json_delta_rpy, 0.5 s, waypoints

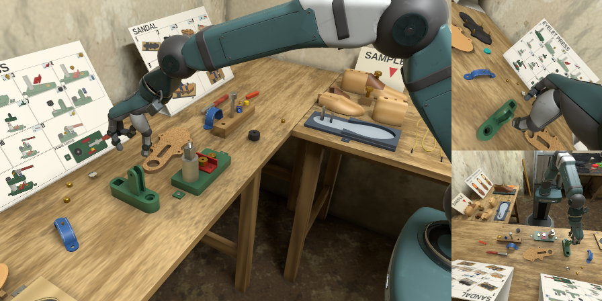R 699 160 142, 0 1 -100, 98 20 0, 29, tips 15 16 125, 15 77 126, 6 44 74. Base. Camera 217 602 554, 41 -73 -55, -86 -51 3

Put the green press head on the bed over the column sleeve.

{"arm": {"position": {"x": 3.8, "y": 9.2, "z": -14.0}, "rotation": {"roll": -0.9, "pitch": -0.5, "yaw": 2.0}, "thumb": {"thumb_x": -0.5, "thumb_y": 0.2, "thumb_z": -0.3}, "index": {"index_x": -0.5, "index_y": 0.4, "index_z": -0.5}, "middle": {"middle_x": 0.2, "middle_y": 0.4, "middle_z": -0.8}}, "base": {"forward": 0.3, "left": 0.0, "turn_left": -0.1}}
